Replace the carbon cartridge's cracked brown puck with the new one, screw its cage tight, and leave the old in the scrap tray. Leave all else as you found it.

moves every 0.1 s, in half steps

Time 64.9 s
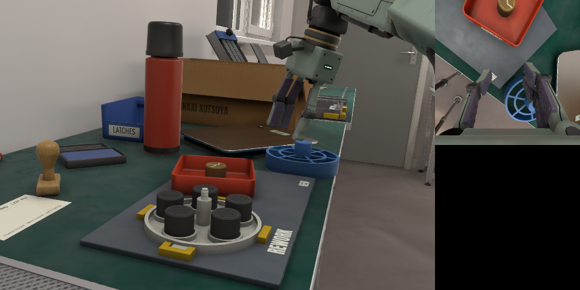C513 R537534442478597507454483587055e570500351

R538500584501466480500e434480579
R538502582501468480500e444478581
R538502586499468480500e444484587
R536504582499466482500e448490587
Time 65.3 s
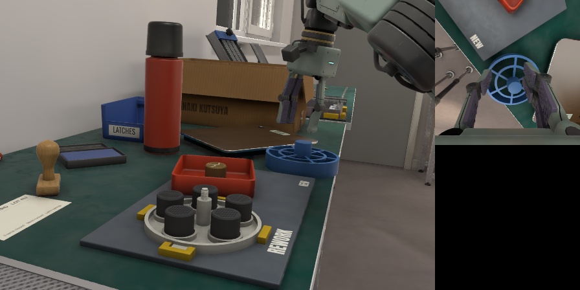C513 R545534460491600503432491573055e557495368

R534512574497468484500e460490578
R527520561497474486500e467498564
R518524539498480490500e470516543
R509524520500486494500e475526523
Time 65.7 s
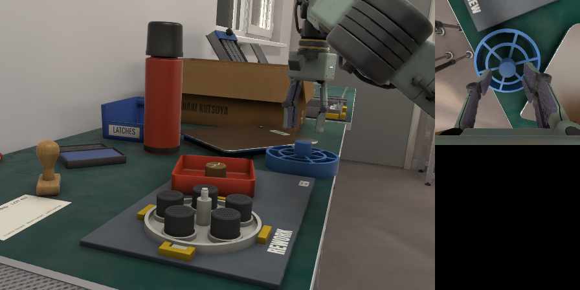C513 R550538471499600500420500560055e549495382

R502514504
hold
R500500500
hold
R500502500
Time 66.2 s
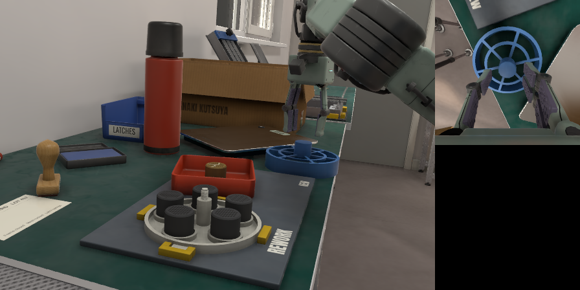C513 R550539471500600500419500559055e548497383

R500510500
R500524502500500498500
R500536502
R502542500
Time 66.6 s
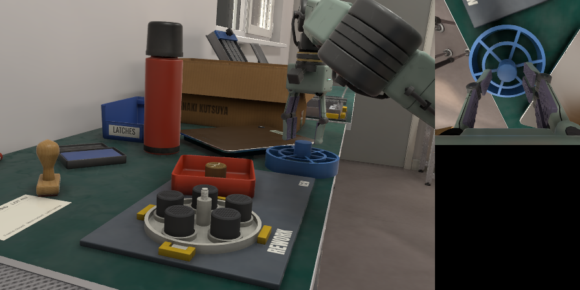C513 R550544472501600500419500559055e547499383

R502534500
R500524500
R500512500
hold
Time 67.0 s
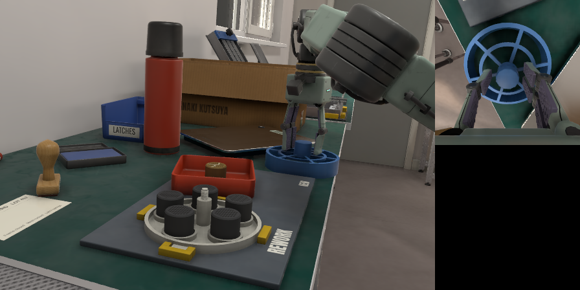C513 R550549472501600500419500559055e547501382

hold
R500500500500500500460
R500500500500500500460
R500500500500500500460
R500500500500500500460
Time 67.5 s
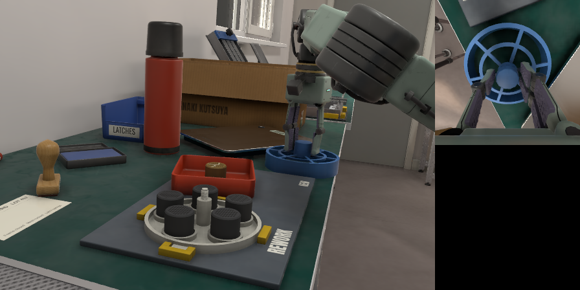C513 R550549472501600500419500559040e547501382

R500500500500500500460
R500500500500500500464
hold
hold
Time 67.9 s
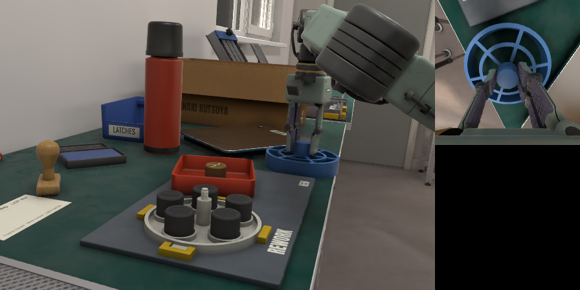C513 R550549472501600500419500559036e547501382

hold
hold
R500486500500498500500
R500468500500494500500
R498440498500484500500e514472503
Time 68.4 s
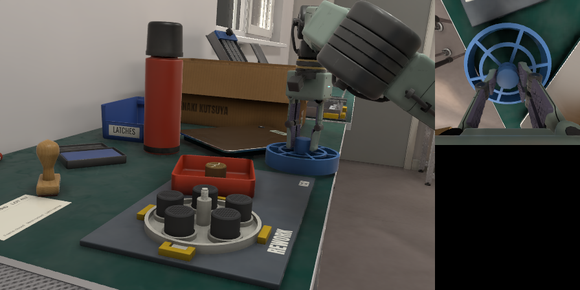C513 R550546472501600500418500557036e547499382

R494424492500474500500e520464499
R483420471500468500500e529464481
R469434445500466500500e534474458
R454458420500462500500e539492438
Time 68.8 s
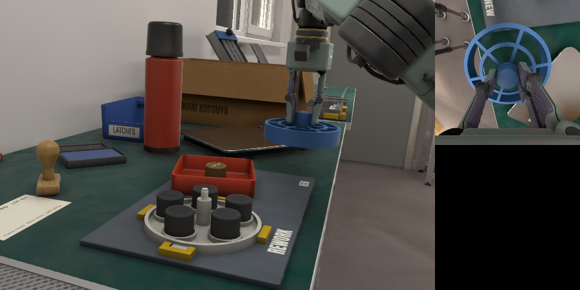C513 R547531466500600501408500539036e553492378

R447484406498462500500e539506430
R443496401498460500500e541512428
R441498399498460500500e533524432
R441500397500460500500e531528438
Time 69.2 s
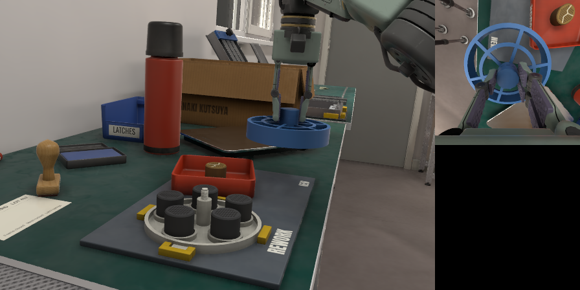C513 R537529448500600501401500514036e561495363

R443502401498462500500e533522444
R441502399498460500500
R441500399498460500500
R441500401498460500500
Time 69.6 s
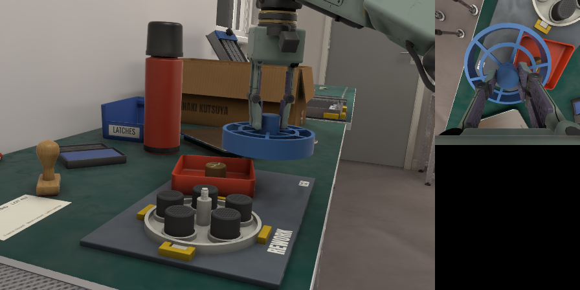C513 R525529427501600501401501486036e568499352

R443500401498460502500
R443500401500460502500e525510475
R443500401500462502500
R441502399498462500500
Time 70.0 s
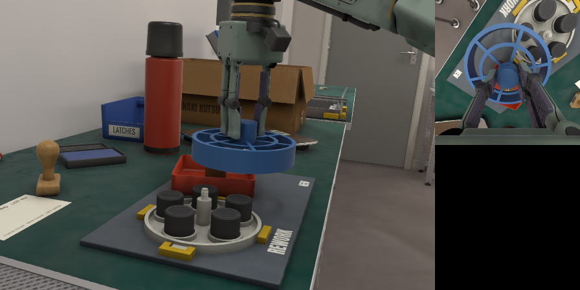C513 R511529403500600501411501455036e574501347

R443506403498462500500
R448518412498462500500
R457532430498468502500e508500494
R472536457498478502500e508504492
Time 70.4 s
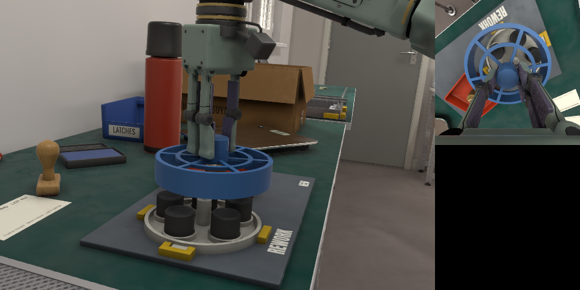C513 R501533385501600501426501433036e576501345

R489532481500486502500
R496520496500492502500
hold
R500500502
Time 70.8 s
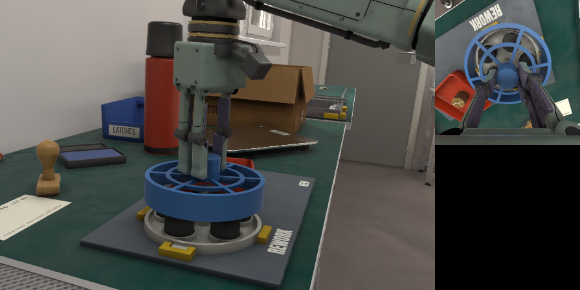C513 R499537382500600500431500428036e577502344

hold
R500502500
R500510500
R500520502
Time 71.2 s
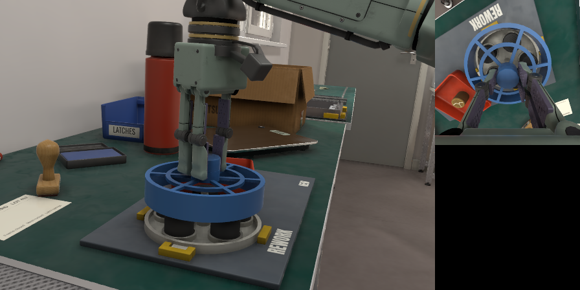C513 R499538382500600500430500428036e577503344

R500526502
R500522500
R500518500
R500514500
